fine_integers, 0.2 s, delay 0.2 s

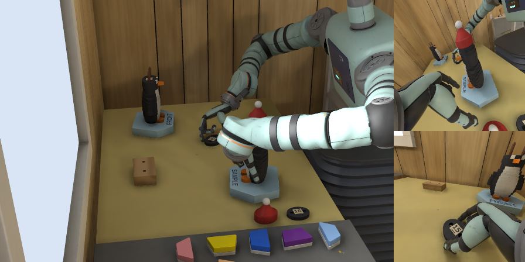R 481 -87 12, 7 63 -77, 99 -11 0, 32, tips 13 9 105, 13 70 106, 6 36 62. L 435 284 115, -35 -14 -93, -34 94 -1, 46, tips 13 1 104, 13 -79 105, 5 -36 62. Base. Camera 625 1424 805, -6 -89 -45, -100 8 -2
48100,-8680,1159,-19406,-17264,-6890,3174,1319,874,10471,1291,6991,10562,555,3624,6178,43527,28405,11522,4790,-27205,1101,4586,1267,75,10429,1266,-7897,10533,525,-3644,6197,0,0,0

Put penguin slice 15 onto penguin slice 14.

48117,-8680,1080,-19415,-17253,-6868,1455,1323,2084,10365,1403,5711,10459,557,3630,5656,35123,31645,6392,-1126,-29049,-138,4610,1278,78,10432,1270,-7946,10530,526,-3645,6207,1,-9,1
